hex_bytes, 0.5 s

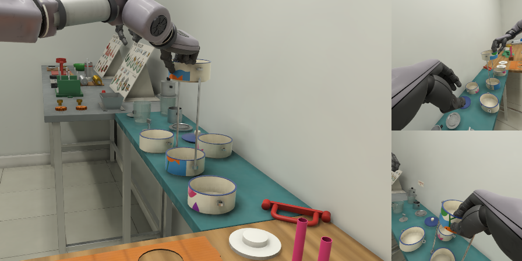R -46 122 980, -4 83 55, 66 -39 64, 0, tips 15 39 124, 21 53 125, 5 51 124, -12 42 56, -28 40 52. L -227 86 1401, 22 85 -48, -89 37 26, 25, tips 15 -27 125, 22 -67 126, 5 -67 125, -11 -40 66, -27 -37 60. Base. Camera 414, 1 28 96, 100 -5 0

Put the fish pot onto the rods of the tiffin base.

769762950800800800FEB8008008008007F07FD8008008007FE8117FE7FD80C7F4800800800800800800BC8800800800800800800800800800800800800800800800800800800
